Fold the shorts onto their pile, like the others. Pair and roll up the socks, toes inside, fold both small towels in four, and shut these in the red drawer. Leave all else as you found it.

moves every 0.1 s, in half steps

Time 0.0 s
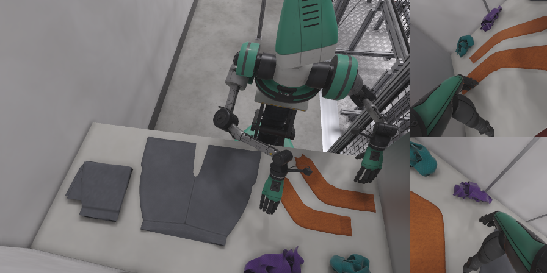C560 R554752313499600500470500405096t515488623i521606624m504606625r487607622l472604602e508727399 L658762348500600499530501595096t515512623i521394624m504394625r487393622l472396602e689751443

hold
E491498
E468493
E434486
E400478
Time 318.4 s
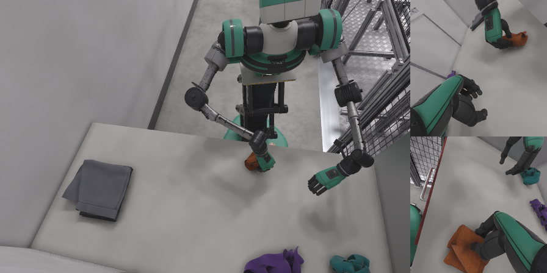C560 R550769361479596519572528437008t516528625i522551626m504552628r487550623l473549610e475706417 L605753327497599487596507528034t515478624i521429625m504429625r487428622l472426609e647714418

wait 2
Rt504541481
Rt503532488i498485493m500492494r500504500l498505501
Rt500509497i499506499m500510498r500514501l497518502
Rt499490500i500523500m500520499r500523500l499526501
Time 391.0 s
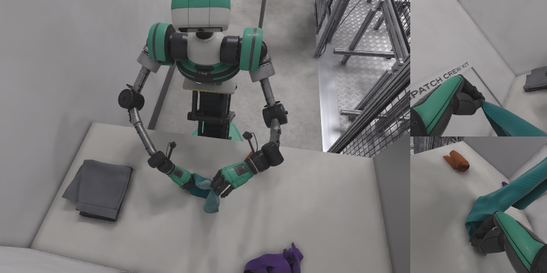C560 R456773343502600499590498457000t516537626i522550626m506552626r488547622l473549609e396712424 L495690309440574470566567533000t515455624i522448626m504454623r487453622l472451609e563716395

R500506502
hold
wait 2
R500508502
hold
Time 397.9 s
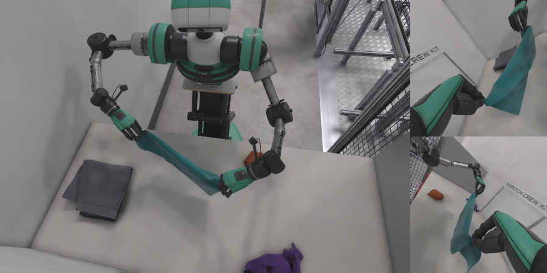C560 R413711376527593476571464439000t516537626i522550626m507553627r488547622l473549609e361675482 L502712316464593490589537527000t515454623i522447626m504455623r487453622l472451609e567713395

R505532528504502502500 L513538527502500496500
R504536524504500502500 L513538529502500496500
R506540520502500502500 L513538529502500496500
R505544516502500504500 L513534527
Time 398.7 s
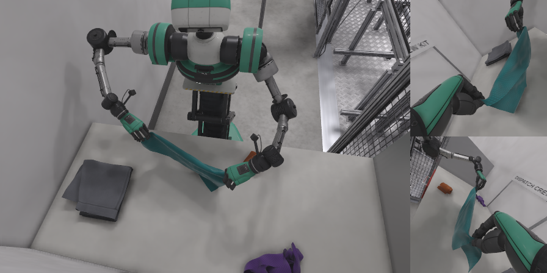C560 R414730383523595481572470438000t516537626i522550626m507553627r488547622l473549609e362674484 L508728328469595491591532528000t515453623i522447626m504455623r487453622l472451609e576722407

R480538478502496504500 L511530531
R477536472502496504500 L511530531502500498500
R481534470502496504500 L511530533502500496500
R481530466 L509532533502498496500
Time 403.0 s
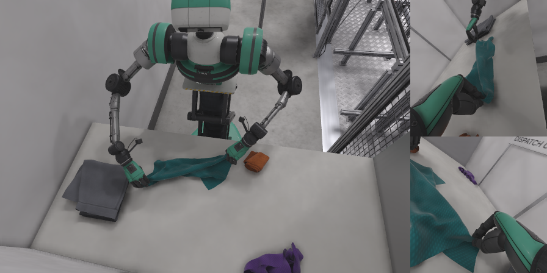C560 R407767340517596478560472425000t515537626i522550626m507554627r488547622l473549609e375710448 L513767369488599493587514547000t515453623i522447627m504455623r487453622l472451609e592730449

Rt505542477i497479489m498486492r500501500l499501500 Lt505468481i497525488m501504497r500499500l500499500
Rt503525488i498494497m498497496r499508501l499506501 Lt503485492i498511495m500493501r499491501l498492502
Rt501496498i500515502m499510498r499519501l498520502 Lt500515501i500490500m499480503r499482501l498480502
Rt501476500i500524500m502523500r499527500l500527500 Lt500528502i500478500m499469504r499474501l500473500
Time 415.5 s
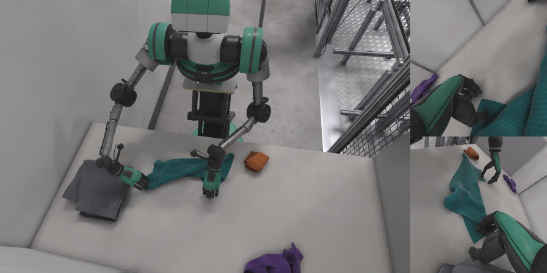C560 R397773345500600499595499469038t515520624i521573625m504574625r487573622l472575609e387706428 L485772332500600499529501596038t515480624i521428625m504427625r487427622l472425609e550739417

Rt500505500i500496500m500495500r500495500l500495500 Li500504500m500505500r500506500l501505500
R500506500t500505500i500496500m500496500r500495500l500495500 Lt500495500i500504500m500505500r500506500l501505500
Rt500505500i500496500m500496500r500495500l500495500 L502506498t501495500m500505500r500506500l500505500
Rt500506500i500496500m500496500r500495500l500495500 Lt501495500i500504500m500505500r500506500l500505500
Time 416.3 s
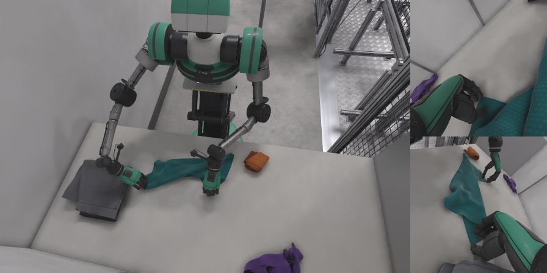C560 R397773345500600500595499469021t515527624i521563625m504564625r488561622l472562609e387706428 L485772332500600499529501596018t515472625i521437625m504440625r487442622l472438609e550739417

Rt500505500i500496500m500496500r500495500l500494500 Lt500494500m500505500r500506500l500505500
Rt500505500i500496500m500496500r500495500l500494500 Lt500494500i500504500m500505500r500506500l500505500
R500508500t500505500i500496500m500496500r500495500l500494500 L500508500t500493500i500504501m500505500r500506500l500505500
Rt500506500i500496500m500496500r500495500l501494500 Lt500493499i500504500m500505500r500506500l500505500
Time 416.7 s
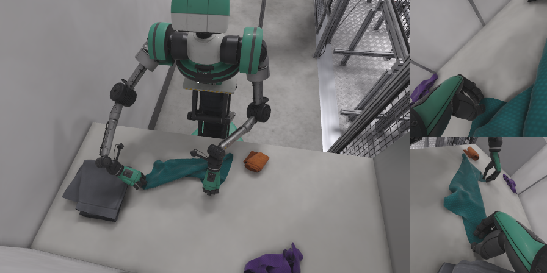C560 R397773345501600499595499469013t515530625i521558625m504559625r487554622l472555609e387706428 L485772333500600499529501596007t514465625i521441626m504446625r487449622l472444609e550739417

Rt500507500i500495500m500496500r500494500l501494500 Lt501493500i500505500m500505500l500505500
Rt500508499i500495500m500495500r500494500l501495500 Lt501493500i500506500m500505500l500505500
R502508500t500509499i500495500m500495500r500495500 Li500505500m500506500l501505500
Rt501509499i500495500m500495500 L502508498t500493499i500506499
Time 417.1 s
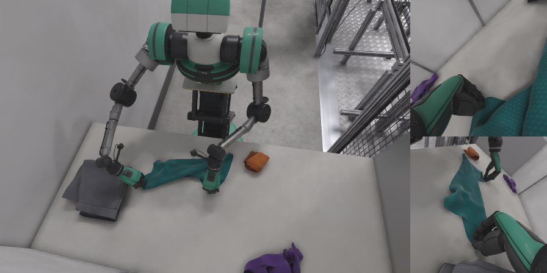C560 R397773345501600499595499469001t514537625i521552626m504553625r487548622l473549610e387706428 L484772333500600499529501596000t515460625i521447626m504452626r487453622l472450609e550739417

Ri500495499m500495500 Lt500493499i500506498
Rt500506500i500495499m500495500 Lt501491497m500503498
Rt500506500m500495500 Lt503477490i498511495m501507496
Rt500507499 Lt505464480i497518491m501510494
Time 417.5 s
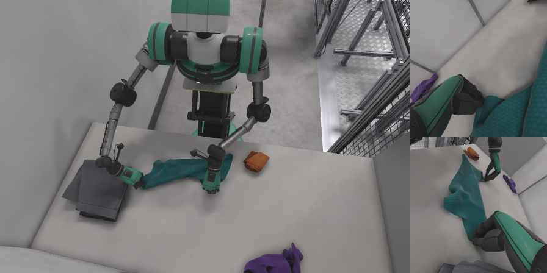C560 R397773345501600499595499469000t515540626i522550626m504548626r487547622l473549609e387706428 L485772332499600499529501596000t514454624i521449625m504454625r487453622l473452609e550739417

Rt501510496i499495498m500497498 Lt506464478i498520490m501510494
Rt503525489i498487494m501494496
Rt505537480i497479490m501491494 Lm500510494
Rt506538478i497477489m501490495 L500508500
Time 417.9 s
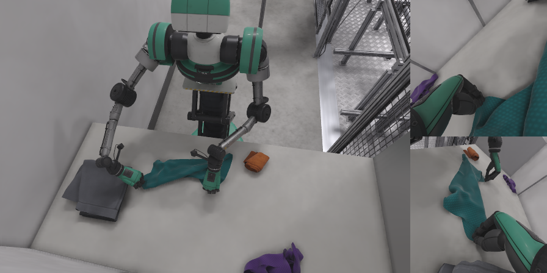C560 R397773345501600499595499469000t514546624i522550626m504547625r487547622l473549609e387706428 L485772332499600499529501596000t514452623i521449625m504454625r487453622l473452609e550739417

Lt506468480
hold
R500508498
hold
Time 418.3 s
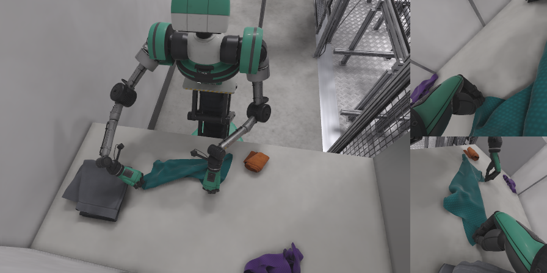C560 R397773345501600499595499469000t513547623i521550625m504546625r487547622l473549609e387706428 L485772332499600499529502596000t514452623i521449625m504455625r487453622l473452609e550739417

R498508500
hold
hold
L502510500
hold
L502508500
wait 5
R498510500
hold
R498508500
hold
L500510500
hold
hold
R498502500 L502504500
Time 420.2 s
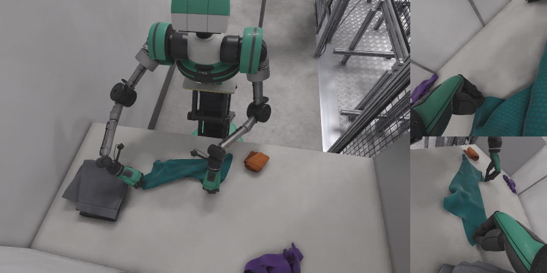C560 R397773345501600499595499469000t514547623i521550625m504546625r487547622l473549609e387706428 L485772332499600498529502596000t514452623i521449625m504454625r487453622l473452609e550739417

R498496500500502500500 L502498500500500498500
R500484500500502498500 L502486500
R502474500m501491494 L502476500498502500500
R502468502499500496500 L504468499496502501500
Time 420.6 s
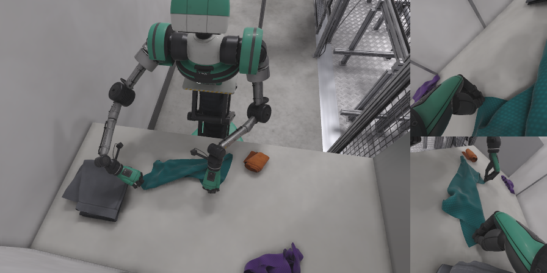C560 R397770345502600499595498468000t514547623i521550626m505546625r487547622l473549609e385706429 L485769332499600498529503596000t514451622i521449626m504454625r487453622l473452609e551739417

R500470502499502496500 L504470501496502501500
R500472502 L502474502498502500500
R500478500500502498500t501497501i500499500m498504501r500504500l500504500 L502478500498502500500
R500482500 L502484500t501500500i500503499m500497500r500496500l500498500
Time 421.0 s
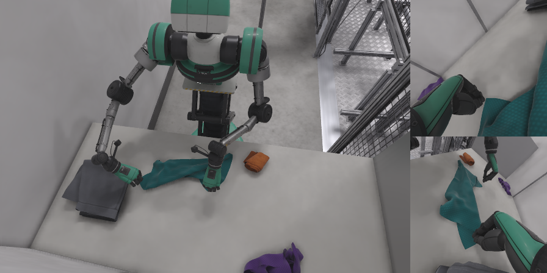C560 R397765345504600498594496467000t515547624i522552626m505547625r487548622l473549609e383704431 L485764332499600496530504595000t514451622i521449626m504454625r487453622l473452609e552738417

R502488500500500498500t500498500i499498499 L502488500500502500500t501501500i500502499m500496500l500496500
R502492500t500503498i499495498m500501500 Lt501502500i500502500
Rt500504498m500501500 Lt500497497i500505498m500498500
Rt500502499i500496499 Lt500500499i500504499m499498501
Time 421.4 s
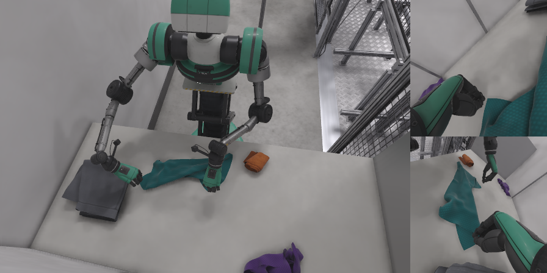C560 R397763345504600498594495467000t514545623i522553626m504549625r487551622l473553609e383704431 L486762332499600496531504595000t514454622i523448626m504452624r487449622l473448609e552738416

Rt500501500i500497499m499502501 Lt500502500i500503499
Rt500500499 Lt500501500m499497502
Rt500499500i499498499 Li499500500
Rt500499500i500501500m500502501 Li500499500
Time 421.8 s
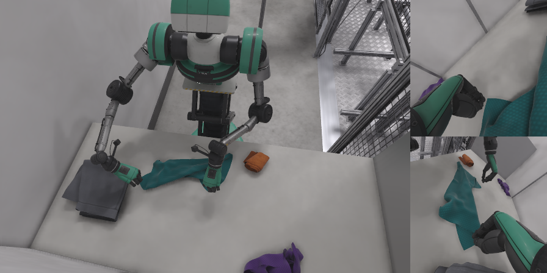C560 R397763345504600498594495467000t513542624i522550625m503550626r487551622l473553609e383704431 L486762332499600496531504595000t513457623i522450626m503450626r487449622l473448609e552738416

Rt501501499i500501500m500501500 Li500499500
Rt501502499
hold
Rt501504499i500501500m500499500 Lt501498499m500501499
Ri501502501 Li501497501
R500500502500506500500t501498500i501506501m500504500r500505500l499505501 L500498500500506500500t501504500i502491502m500496500r500495500l499495501
R500500502500514500500t501484501i502518502m499516501r500511500l498513501 L500498502500512500500t500518502i501481503m499484502r500485501l498486501
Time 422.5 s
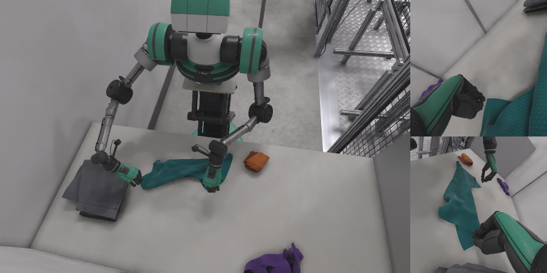C560 R397763345504600498593495464000t513541623i522552626m503553625r487553622l472556610e383704432 L486762332499600496534504594000t514459622i523447627m502447625r487446622l472445610e552738416

R500500502502522500500t501473501i502526501m500527502r500521500l499523500 L500498502500520500500t500528501i501474501m500477501r500474501l498477501
R502498500502530500500t500475500i500524500m501518500r500523500l500518500 L501500504500528500500t500525500i500477500r501480500l500481500
R504498499500534500500i498516498m502513498 L500500502500532500500i499484499m502487499r501489499
R504500501500536500500t500494499i498506498m501505498l501508499 L500500502502532500500t501505500i498493498m501493499r500495499l502493498
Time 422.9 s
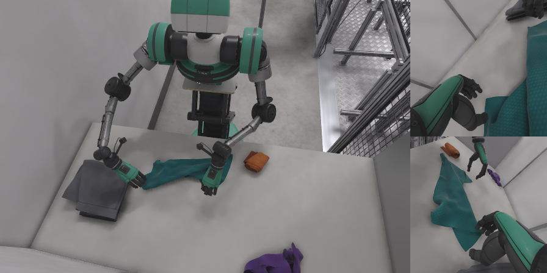C560 R398763345504600498583496445047t514515624i522579626m504576625r487577622l472576610e379705437 L485762333499600496552504585048t514486623i523421628m503425626r488423622l472423610e556736415

R502500502500536500500t501499500 L500500502502532500500i499498498l501495499
R502500502500534500500l501504499 L501500504502532500500
R504500501500534500500e479490529 L501500504500532502500
R504500501502534500500t501501501i499499500 L501500504500532502500i499501500m501499500
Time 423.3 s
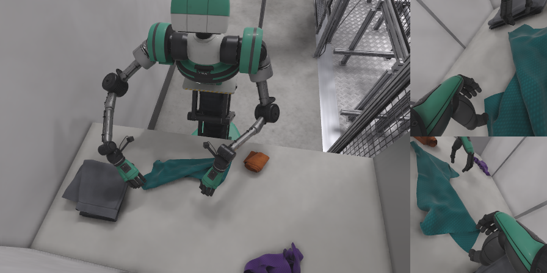C560 R398763345503600497567496426049t514514624i522579625m504578625r487579622l473581609e375705444 L485763334498600497570504571050t514486624i522420626m503422626r487421622l472419609e559734412

R502500502502534502500 L501500504502532500500t501499501
R504502501500534502500 L500500502502532500500
R504502499500536500500 L501500504502532500500
R502502500502536500500 L501500504500532500500
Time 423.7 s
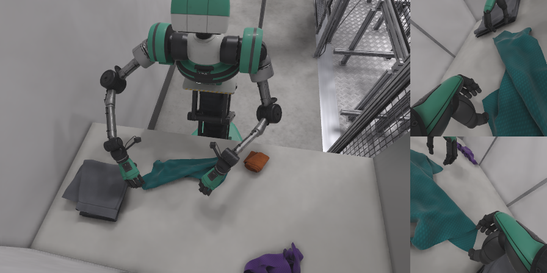C560 R399764345502600498546497411048t515515625i521579625m504578625r487579622l473581609e372703448 L485763334498600498585502553049t515485625i521421626m504421626r487421622l472419609e561732410

R502500502502534500500 L501500504500532500500
R504500501500534502500 L501502504502532500500
R504502501500536502500 L501500504502532500500
R504502501502536500500 L501500504502532500500
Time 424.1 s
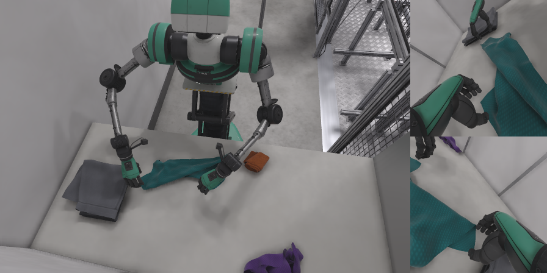C560 R400764345500600498523498403048t515515625i521579625m504578625r487579622l473581609e371703449 L486763335499600499595502532049t515485625i521421626m504421626r487421622l472419609e561729406

R504504501502534500500 L501506504502532500500
R504508499502534500500 L499510504500534500500
R504514499500536500500 L499514506500534500500
R504518499500536500500 L499516506502532500500
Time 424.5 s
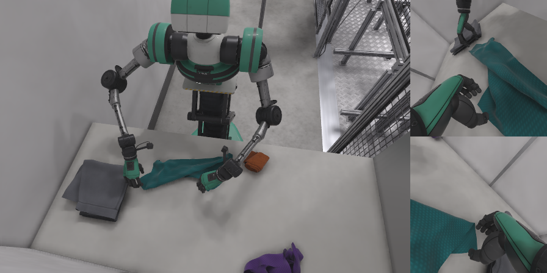C560 R400766345500600499501499400048t515515625i521579625m504578625r487579622l473581609e372705449 L485765336499600499599501511049t515485625i521421626m504421626r487421622l472419609e559727403

R504522501502532502500 L499518506502528498500
R504520499502528502500 L499516504500526498500
R502516500502522500500 L501514504500520500500
R502512500500516500500 L500508502500514500500
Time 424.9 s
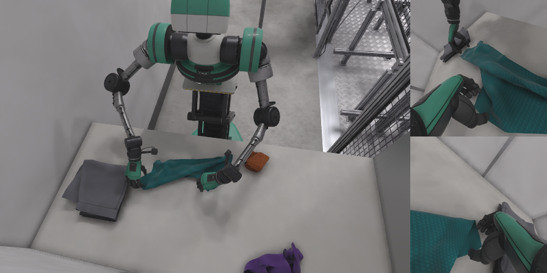C560 R401770345500600500481500402048t515515625i521578625m504578625r487579622l473581609e374708448 L485768337500600500600500493049t515485625i521421626m504421626r487421622l472419609e556725401

R502506502500508500500 L500504502500508500500
R500502502
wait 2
L500500500
R500502500 L500502500
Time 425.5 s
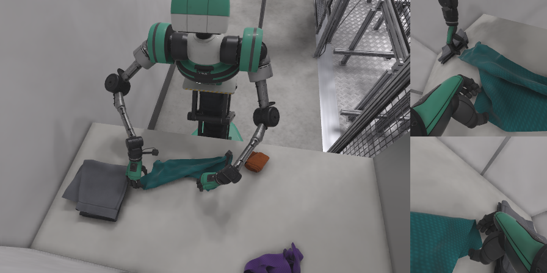C560 R401771345500600500477500403048t515515625i521578625m504578625r487579622l473581609e375709448 L485769337500600499599500489049t515485625i521421626m504421626r487421622l472419609e555725401

R500504500 L500504500
R500506500 L500506500
R500506500 L500508500
R500506500 L500508502
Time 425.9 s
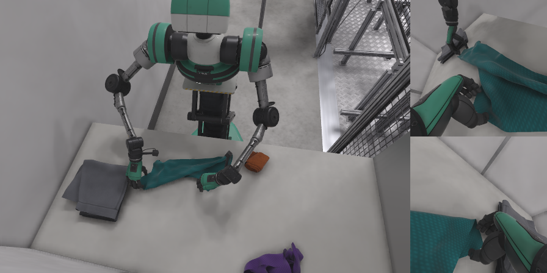C560 R401772345500600500477500403048t515515625i521578625m504578625r487579622l473581609e375709447 L485770337500600500599500489049t515485625i521421626m504421626r487421622l472419609e555725401

R500508502 L500506502
R502508502 L500506500
R502506500 L500506500
R500504500 L500504500
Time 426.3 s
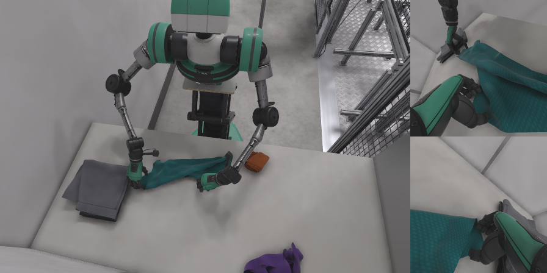C560 R401773345500600500477500403048t515515625i521578625m504578625r487579622l473581609e376710447 L485772337500600499599500489049t515485625i521422626m504421625r487421622l472419609e555726401

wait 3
R500506500t500500499 L500504500
L500506500m499500500
Rm500500501
R500506500 Li500500499
hold
Rm500501501
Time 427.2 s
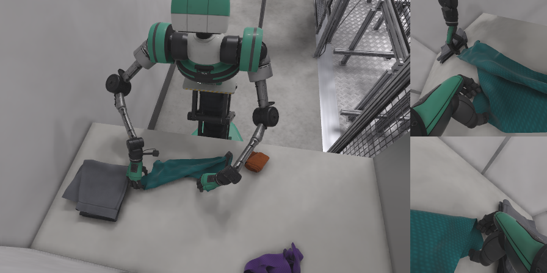C560 R401773345500600499477499403048t515515624i521578625m504578625r487579622l473581609e376710447 L485772337499600499599501489048t515485625i521422625m503422625r487421622l472419609e555726401

Rt500501501
hold
Lt500499499m501500500
Rt501501500
Rm500502500
Li500500501
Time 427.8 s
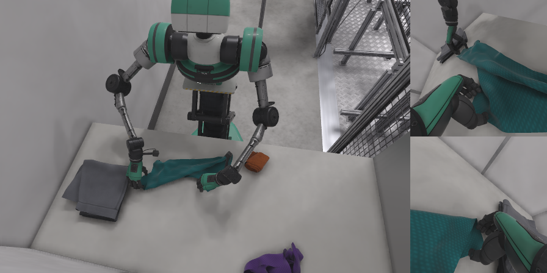C560 R401773345500600499477499403048t515515624i521578625m504578625r487579622l473581609e376710447 L485772337499600499599501489048t515484624i521422625m504422625r487421622l472419609e555726401

R500508502500500500500 L500506500
R500508502498500500500 L500508500t500500501
hold
Lm500499501
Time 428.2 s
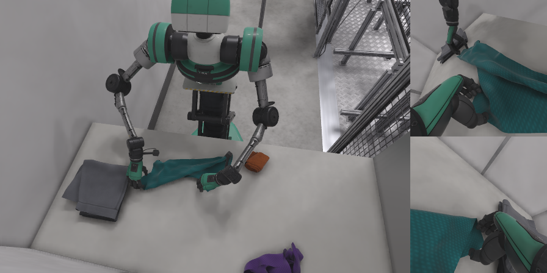C560 R401773345500600499477499403048t515516624i521578625m504579625r487579622l473581609e376710448 L485772337499600499599501489047t515484625i521422625m504422625r487421622l472419609e554726401

hold
R500510498
Rt501499500
Lm499499501
Rt501500501m500500501 Lt500501500
Li500499500
Rt500502500i500498500m500498500r500497500l500498500 Lt500498500i500502500m500502500r500503500l500501500
Rt500505500i500495500m500494500r500495500l500495500 L502510500502500498500t500495500i500505500m500505500r500506500l500504500
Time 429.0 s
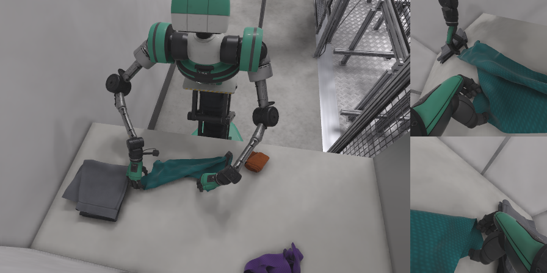C560 R401773345500600499477499403048t515515625i521578625m504578626r487578622l473581609e376710448 L485772337499600499599501489047t515485625i521423625m504422625r487421622l472419609e554726401

R500510502r500495500
Ri500495500m500495500r500494500l500495500 L502508500t500495500i500505500m500505500r500506499l500504500
R500508500t501505500i500495500m500494500r500494500l500495500 Lt500495500i500505500m500505500r500506499l500504500
Rt501505500i500495500m500494500r500494500l500495500 L502510498i500505500m500505500r500506500l500504500
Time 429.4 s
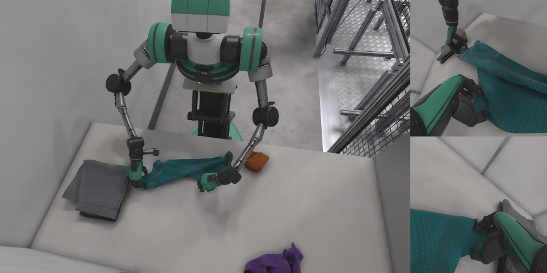C560 R401773345500600499477499403039t514517625i521572625m504571626r487571622l473574609e376710448 L485772337499600499599501489037t514480625i521428625m504428625r487429621l472424609e554726401

Rt501506500i500495500m500495500r500494500l500495500 Lt501495500i500505500m500505500r500505500l500505500
Rt500506500i500495500m500494500r500494500l500495500 Lt500495500i500505500m500505500r500505500l500505500
Rt500506500i500495500m500495500r500494500l500495500 L502508500t500494500i500505500m500505500r500505500l500505500
R500510498t500507500i500495500m500494500r500494500l500495500 Lt500494500i500505500m500505500r500505500l500505500
